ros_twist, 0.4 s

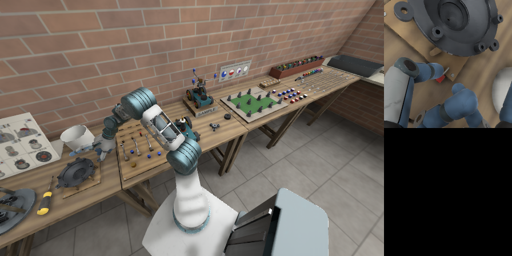R 658 93 903, 27 57 -78, 90 -44 0, 25, tips 0 -22 158, 119 0 141, 0 22 158, 23 0 99. Base. Head -54 46. Camera -13 98 1558, 40 -56 -72, -81 -58 0

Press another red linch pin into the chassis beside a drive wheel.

twist: {linear: {x: -0.002, y: 0.000, z: -0.028}, angular: {x: -0.17, y: 0.08, z: -0.07}}
gripper: {position: 0.025}
thumb: {thumb_x: 0.000, thumb_y: 0.000, thumb_z: 0.000}
index: {index_x: 0.011, index_y: 0.000, index_z: -0.007}
middle: {middle_x: 0.000, middle_y: 0.000, middle_z: 0.000}
ring: {ring_x: 0.000, ring_y: 0.000, ring_z: 0.000}
cmd_vel: {linear: {x: 0.000, y: 0.000}, angular: {z: 0.000}}
head: {pan: 0.00, tilt: 0.00}
